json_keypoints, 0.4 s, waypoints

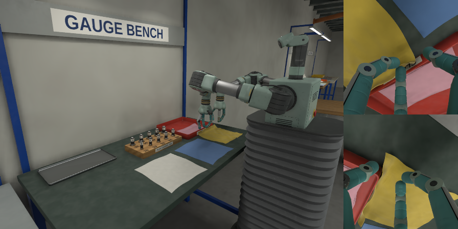R 527 -182 929, 1 -1 -100, -100 0 -1, 29, tips 0 -47 147, 9 5 147, -9 5 147. L 511 36 940, 1 -1 -100, 15 99 -1, 29, tips 0 47 146, 9 -5 147, -9 -5 147. Base. Camera -192 1156 1372, 64 -72 -26, -75 -67 0
{"right": {"points": [525.9, -181.8, 1048.6, 550.9, -182.5, 928.7, 502.4, -182.5, 928.4], "thumb": [0.0, -46.8, 146.9], "index": [8.7, 5.2, 146.7], "middle": [-8.7, 4.8, 146.8]}, "left": {"points": [510.3, 37.0, 1059.5, 514.6, 60.0, 939.3, 507.3, 12.0, 939.7], "thumb": [0.0, 46.6, 146.5], "index": [9.0, -5.0, 146.6], "middle": [-8.6, -5.0, 146.5]}, "base": [0.0, 0.0, 0.000]}

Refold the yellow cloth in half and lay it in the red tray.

{"right": {"points": [484.1, -174.8, 1059.4, 508.9, -175.5, 939.6, 460.6, -175.5, 939.3], "thumb": [0.0, -47.3, 146.9], "index": [9.0, 4.7, 146.4], "middle": [-8.0, 4.3, 146.9]}, "left": {"points": [481.7, 37.9, 1060.4, 498.1, 55.3, 940.3, 467.1, 18.5, 940.4], "thumb": [0.0, 46.1, 146.6], "index": [9.0, -5.0, 146.8], "middle": [-8.0, -5.0, 146.9]}}
